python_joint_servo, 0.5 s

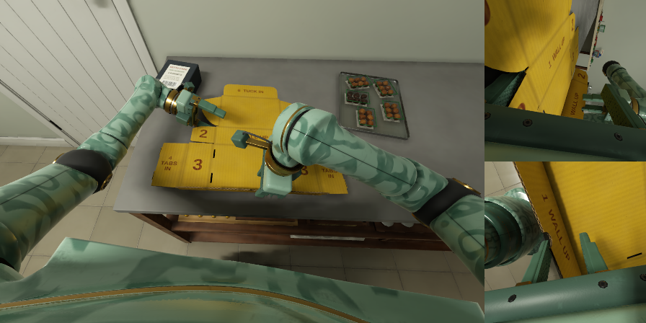R joints 56 20 -67 124 102 -128 42, 346 -10 98, 1 22 -98, 100 2 2, 41. L joints 48 21 -25 54 142 -114 24, 533 135 68, -18 -94 -29, -19 -26 95, 109. Torso joints 278. Base. Head 8 61. Camera 156 9 535, 48 7 -87, 14 -99 0
right.servo_j([0.980, 0.345, -1.168, 2.162, 1.775, -2.236, 0.742])
right.gripper.move(0.041)
left.servo_j([0.834, 0.371, -0.432, 0.935, 2.471, -1.995, 0.415])
left.gripper.move(0.109)
torso.move(0.278)
base.move(0.000, 0.000, 0.000)
head.move(0.141, 1.061)

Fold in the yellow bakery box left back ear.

right.servo_j([0.882, 0.350, -1.137, 2.196, 1.359, -2.166, 1.387])
right.gripper.move(0.062)
left.servo_j([0.833, 0.373, -0.432, 0.940, 2.471, -1.993, 0.418])
